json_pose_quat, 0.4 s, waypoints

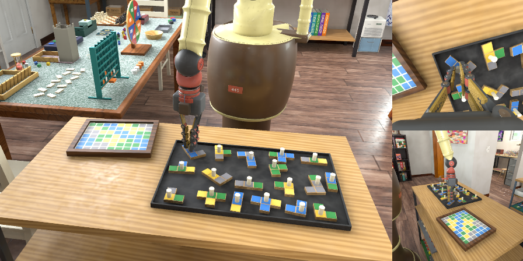R 563 -26 45, 0 0 -100, -7 100 0, 11. Camera 1436 409 668, -78 -37 -51, -43 90 0
{"arm": {"position": [0.563, -0.026, 0.045], "rotation": [0.001, -0.036, 0.999, 0.002], "gripper": 0.011}}

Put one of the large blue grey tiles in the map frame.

{"arm": {"position": [0.562, -0.029, 0.094], "gripper": 0.000}}
